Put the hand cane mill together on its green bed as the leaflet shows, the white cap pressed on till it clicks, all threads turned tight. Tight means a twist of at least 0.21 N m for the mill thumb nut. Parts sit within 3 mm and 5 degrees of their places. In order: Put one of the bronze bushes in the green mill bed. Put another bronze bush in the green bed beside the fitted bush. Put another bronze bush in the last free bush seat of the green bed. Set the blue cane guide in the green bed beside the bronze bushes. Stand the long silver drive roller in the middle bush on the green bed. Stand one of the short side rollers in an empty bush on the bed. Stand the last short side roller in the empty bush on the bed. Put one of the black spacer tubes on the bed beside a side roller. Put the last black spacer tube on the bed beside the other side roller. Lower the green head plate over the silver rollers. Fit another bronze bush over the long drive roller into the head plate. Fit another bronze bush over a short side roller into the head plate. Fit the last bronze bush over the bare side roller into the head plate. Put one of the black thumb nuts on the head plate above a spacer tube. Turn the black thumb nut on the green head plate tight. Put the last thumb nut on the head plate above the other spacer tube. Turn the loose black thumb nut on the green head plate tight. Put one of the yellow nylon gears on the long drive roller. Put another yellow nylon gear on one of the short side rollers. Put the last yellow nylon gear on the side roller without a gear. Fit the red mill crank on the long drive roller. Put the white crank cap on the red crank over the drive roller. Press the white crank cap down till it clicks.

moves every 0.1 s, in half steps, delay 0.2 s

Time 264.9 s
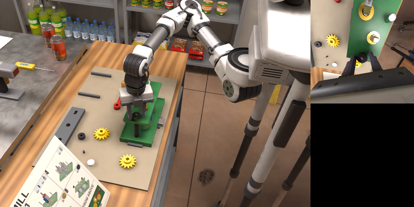C543 R489699444500600500594500534039e536633521

R500502500500378500500
R500502500500376500500
R500500500500376500500e489538501
R500500500500376500500
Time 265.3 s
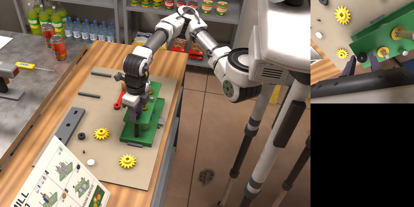C543 R489699444500600500535500594039e535641522

R500500500500376500500
R500500500500376500500
R500500500500376500500
R500500500500376500500
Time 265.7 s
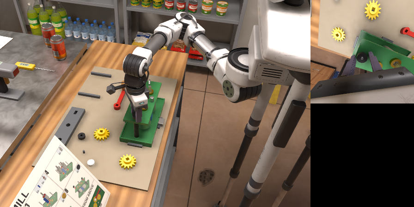C543 R489699444500600501452500587039e533647523

R502500499500376500500e492532497
R502500499500376500500
R500500500500376500500e503490501
R498500501500376500500
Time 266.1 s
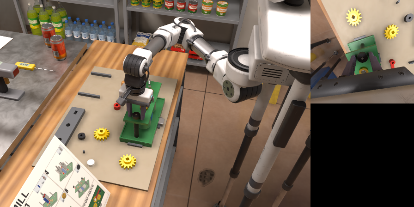C543 R489699444500600501402500520039e532653522

R500500500500378500500
R499500498500376500500
R500500500500376500500e502488499
R500500500500376500500
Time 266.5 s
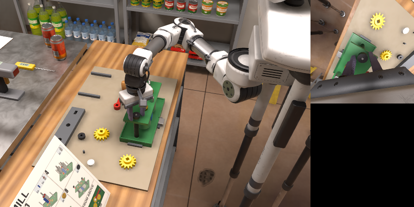C543 R489699444500600501421501439039e532653522

R501500502500376500500
R500500500500376500500
R500500500500376500500e502488499
R500500500500376500500e504476500
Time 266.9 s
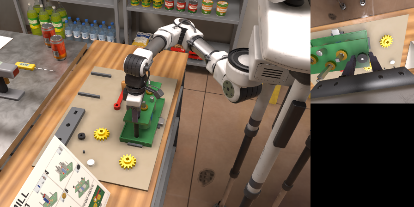C543 R489699444500600501495501400039e532654522

R500500500502384499500
R500500500500424500500
hold
hold
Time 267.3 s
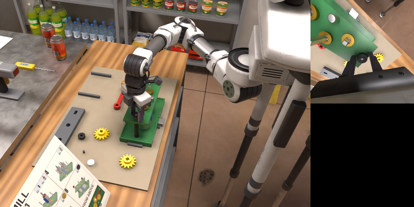C543 R489699444500600501570501428039e532652523

R500500500
hold
R500500500500508500461
R500500500500524500500
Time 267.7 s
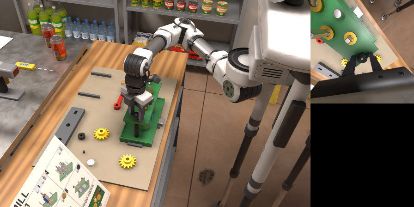C543 R489699444500600500574501432039e532653523

R500500500500554500500
R500500500500588500500
R500500500500612500500
R500500500500620500500
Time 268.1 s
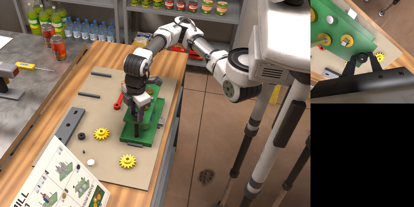C543 R489699444500600501554501416034e532652523

R500500500500622500500
R500500500500622500500
R500500500500622500500
R500500500500622500500
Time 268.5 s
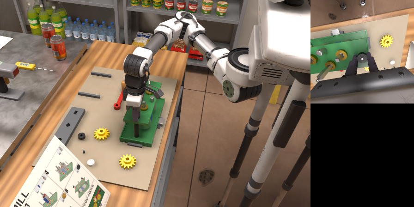C543 R489699444500600501474501403027e533647522

R500500500500622500500
R501500502500622500500
R501500502500622500500
R501500502500622500500
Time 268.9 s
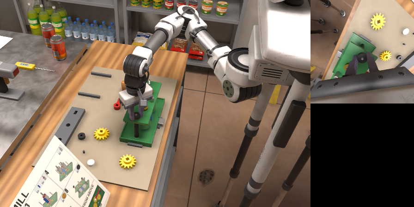C543 R489699444500600501411501455027e534640522

R501500502500622500500
R501500502500622500500
R501500502500622500500e504484495
R501500502500622500500e503500501
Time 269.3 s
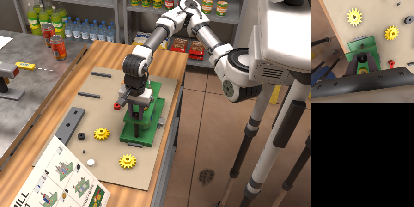C543 R489699444501600501407500538027e536633520

R501500502500622500500
R503500501500622500500e501504502
R503500501500622500500e501504502
R503500501500622500500e497516504
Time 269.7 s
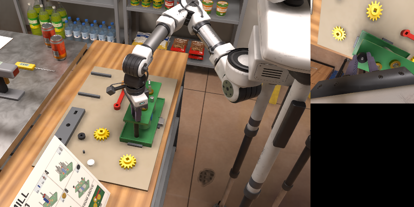C543 R489699444501600500467500594027e537630520

R503500501502622499500e498504501
R503500501502622499500e502492499
R503500501502622499500e497502499
R502500499502622499500
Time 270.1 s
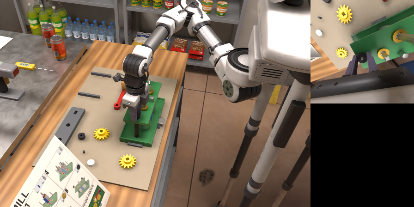C543 R489699444500600500549500587027e537631520

R502500499502622499500e502480495
R502500499500622500500
R500500500500596500500
R500500500499552498500
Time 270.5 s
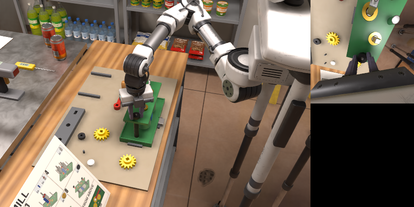C543 R489700444500600500598500520027e537629520

hold
hold
hold
R500500500500492500512
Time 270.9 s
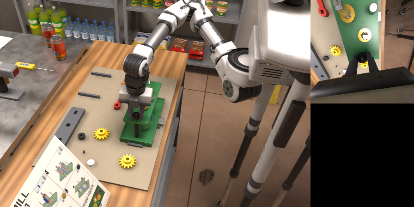C543 R489700444500600500599500487027e538625518

R500500500500480500500
R500500500502442499500
R500500500500404500500e491536509
R502500499499380498500
R500500500500376500500
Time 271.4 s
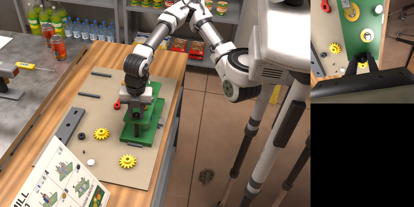C543 R489700444500600501600500504035e538626519

R500500500500376500500e488544506
R502500499500376500500
R500500500500376500500
R500502500500376500500
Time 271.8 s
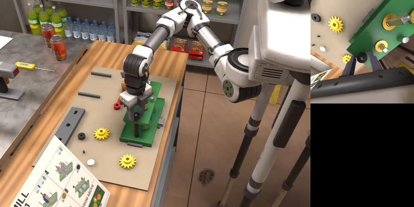C543 R489699444500600500563500577039e536635521

R500502500500378500500
R500500500500378500500
R500500500500376500500
R500500500500376500500e492536502
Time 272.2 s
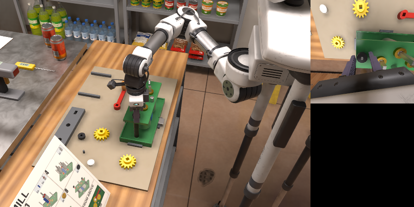C543 R489700444501600500483500598039e534642522

R500500500500376500500
R500500500500376500500
R500500500500376500500
R500500500500376500500
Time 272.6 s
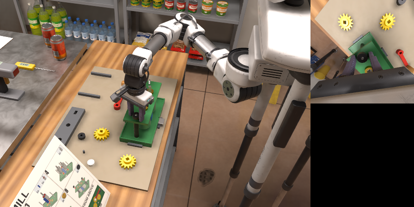C543 R489700444500600501414500551039e533649522

R500500500500376500500
R500500500500376500500e499498498
R500500500500378500500e503490501
R500500500500378500500
